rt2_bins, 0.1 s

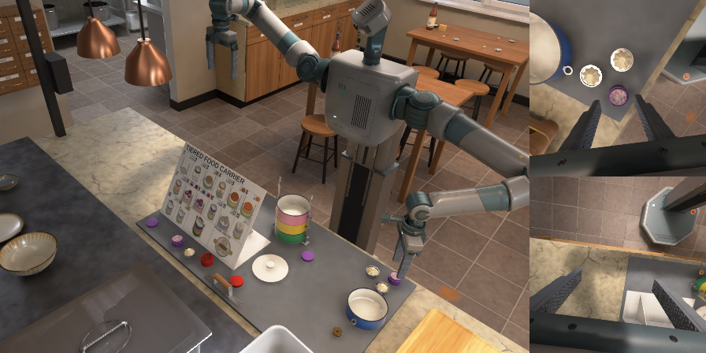R 335 -500 459, 0 0 -100, 0 100 0, 128. L 393 426 87, 0 0 -100, -78 -63 0, 61. Base. Camera 1393 709 1102, -60 -54 -59, -69 72 4

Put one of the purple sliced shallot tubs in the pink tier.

0 128 128 128 128 128 128 0 128 128 120 128 128 128 134 128 128 128
